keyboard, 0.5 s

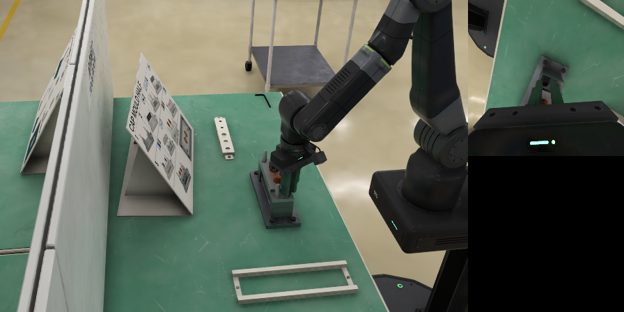R 173 822 1071, 0 100 0, -78 0 -63, 16. Base. Camera 917, 2 56 83, 100 -4 0

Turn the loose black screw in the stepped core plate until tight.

> f2 x16
